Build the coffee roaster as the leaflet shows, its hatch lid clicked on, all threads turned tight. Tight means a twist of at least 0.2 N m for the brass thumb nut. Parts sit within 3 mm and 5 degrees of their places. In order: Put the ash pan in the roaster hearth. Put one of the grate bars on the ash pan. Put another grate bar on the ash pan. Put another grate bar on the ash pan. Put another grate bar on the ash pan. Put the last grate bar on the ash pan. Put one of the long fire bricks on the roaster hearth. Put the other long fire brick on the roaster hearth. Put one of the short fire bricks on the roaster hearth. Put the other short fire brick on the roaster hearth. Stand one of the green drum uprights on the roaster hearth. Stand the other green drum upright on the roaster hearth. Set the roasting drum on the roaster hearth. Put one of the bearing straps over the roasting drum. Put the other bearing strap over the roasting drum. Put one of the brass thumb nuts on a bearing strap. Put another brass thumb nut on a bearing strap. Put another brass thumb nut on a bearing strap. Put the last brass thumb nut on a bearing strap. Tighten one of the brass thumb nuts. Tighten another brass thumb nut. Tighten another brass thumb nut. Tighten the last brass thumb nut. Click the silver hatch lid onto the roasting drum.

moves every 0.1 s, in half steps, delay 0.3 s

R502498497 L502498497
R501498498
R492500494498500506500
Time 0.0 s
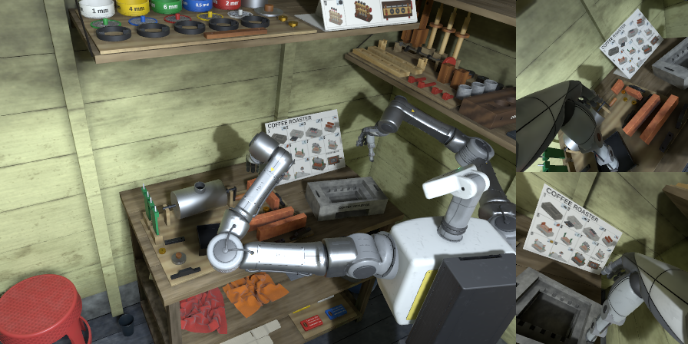C535 R630732622500600500484500599104t509490633i525612635m507613635r489613631e717700574 L516723549500600500516500401104t509510633i525388635m507387635r489387631e493721454

R478504487495502514500e494506501
R462508478491502523500e497506500
R446510469484504533500e494506501
R433508460479506541500e491512503
R421504452470508550500e491516503
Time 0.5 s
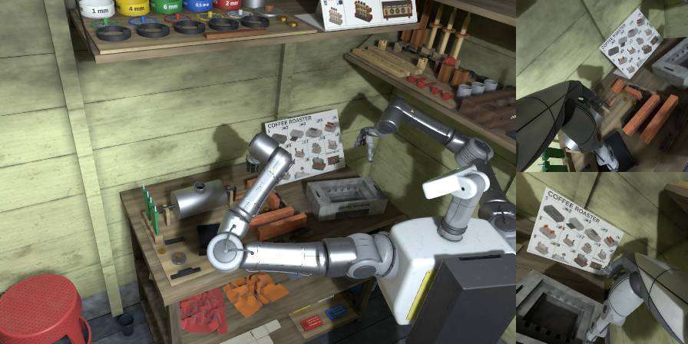C535 R627733621495600498485501599104t509490633i525612635m507613635r489613631e716701574 L516724549500600500516500401104t509510633i525388635m507387635r489387631e493721454

R410498444462514559500e488518504
R403488437453520564500e485522504
R400474433440524568500e485526504
R404458438428530572500e486522502
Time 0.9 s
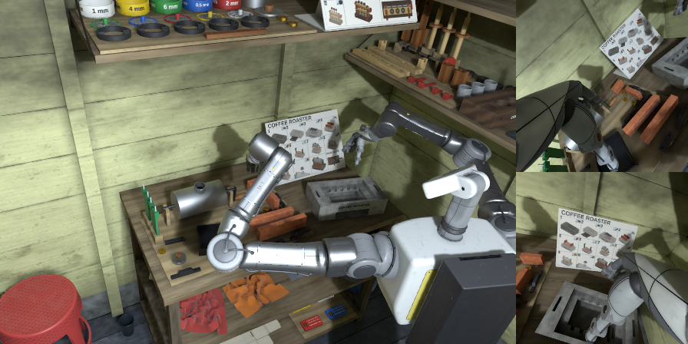C535 R608735611461590481488516598104t509490633i525612635m507613635r489613631e714703574 L516724549500600500516500401104t509510633i525388635m507387635r489387631e493721454

R409444449416536575500e486524502
R420432468403542576500e481532503
R432426492390546574500e481534503
R449428521381550573500e483534503
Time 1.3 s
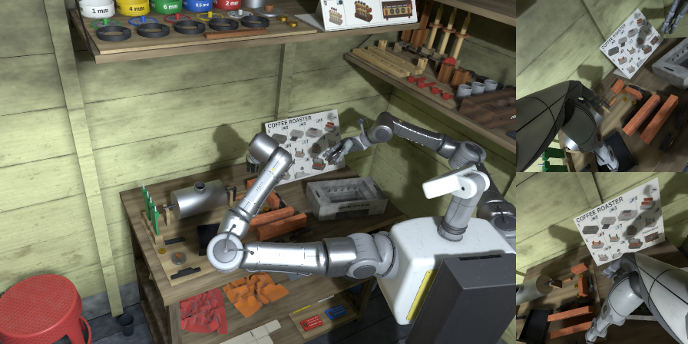C535 R587728598424553462490548587104t509490633i525612635m507613635r489613631e712706575 L516724549500600500516500401104t509510633i525388635m507387635r489387631e493721454

R466430549374552573500e482530502
R482432575365554574500
R494428593364552576500
R506428604363550580500
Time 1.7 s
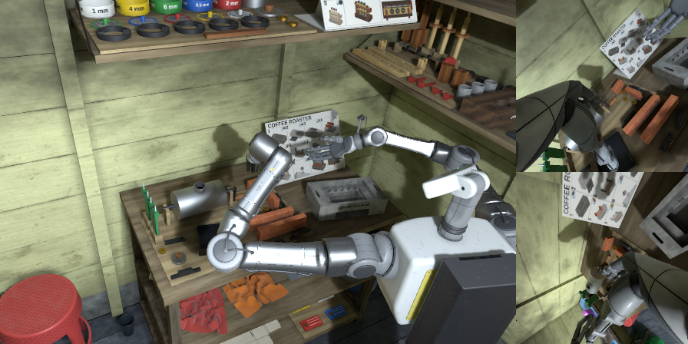C535 R569708599405469490468591525104t509490633i525612635m507613635r489613631e707712576 L516724549500600500516500401104t509510633i525388635m507387635r489387631e493721454

R516440604367550583500
R525462598370548585500e451492497 Le499498502
R531492588374548586500e452494496
R533520574381550583500e450496495
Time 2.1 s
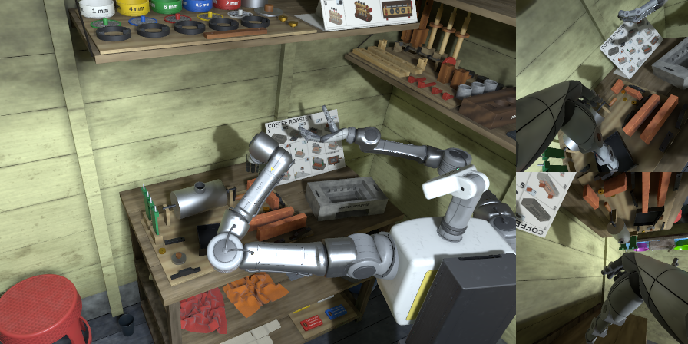C535 R569694620436450559426560470104t509490633i525612635m507613635r489613631e702713576 L516724549500600500516500401104t509510633i525388635m507387635r489387631e493721454

R534544556389552579500e451494493
R534560536399554576500e454492492
R532568517408558570500e455490491
R529570501416560561500e454492490
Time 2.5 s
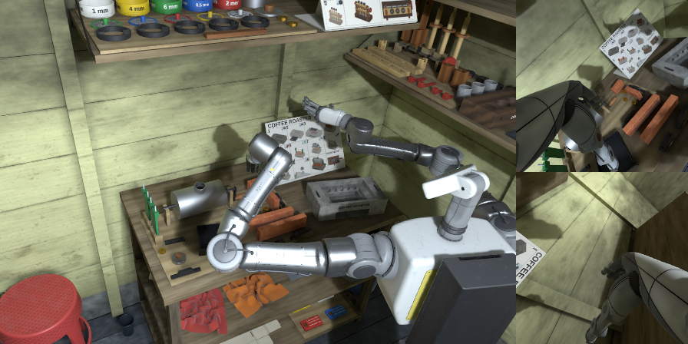C535 R577695643487515598406467493104t509490633i525612635m507613635r489613631e690710574 L516724549500600500516500401104t509510633i525388635m507387635r489387631e493721454

R526574487427560552500e456494489
R524568476439558543500e456488489
R525562471447556534500e459492489
R522552469457552526500e459496489
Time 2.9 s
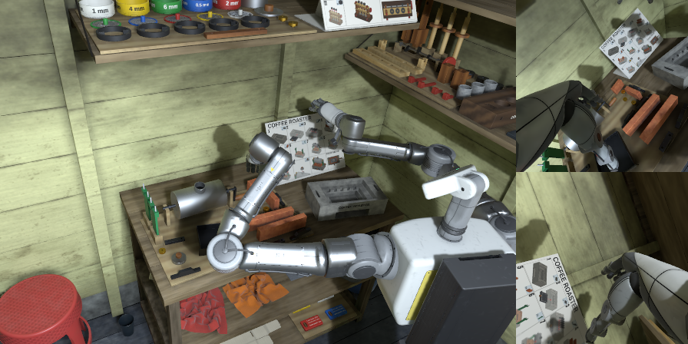C535 R584714646501572569442445559104t509490633i525612635m506613635r489613631e682709573 L516723549500600500516500401104t509510633i525388635m507387635r489387631e493720454

R519544469469548520500e466500489
R517538473478542514500e464502489
R515530479483534510500e472506491
R511520484488524506500e474506492
